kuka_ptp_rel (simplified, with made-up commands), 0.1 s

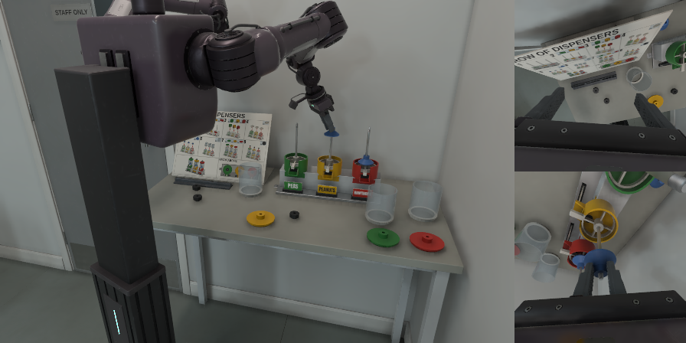R joints 104 14 -123 69 -69 -3 5, 660 -181 1125, 34 -28 -90, 65 76 0, 20. L joints 129 32 -130 82 -78 34 132, 558 249 1259, 0 0 -100, 0 -100 0, 110. Torso joints 913. Base. Camera -507 -704 1491, 74 54 -39, 58 -81 -2

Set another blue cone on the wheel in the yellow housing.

R: PTP_REL {A1 -2.03, A2 -0.38, A3 -0.50, A4 -0.94, A5 1.46, A6 -1.06, A7 0.07}
R: GRIP(0.0)
L: PTP_REL {A1 0.02, A2 0.03, A3 0.01, A4 0.05, A5 0.00, A6 -0.02, A7 0.02}
